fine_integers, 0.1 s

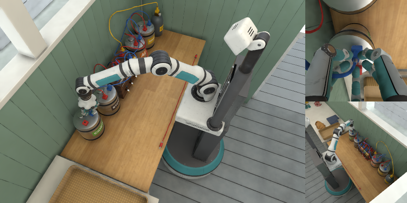R 659 368 244, 8 6 -99, -53 85 0, 28, tips 0 -24 143, 19 -7 146, 14 16 147, -13 17 147, -20 -8 146. Base. Camera 66 807 1395, 20 -48 -86, -93 -38 0
65864,36770,24398,-8466,29244,472,2835,0,-2433,14281,1886,-679,14621,1361,1559,14659,-1303,1711,14743,-2006,-763,14583,0,0,0

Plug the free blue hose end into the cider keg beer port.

65882,36744,24441,-8472,29242,474,4855,0,-3633,14581,2886,-979,14621,1861,2559,14659,-1803,2511,14643,-3106,-1063,14583,-1,-1,-1
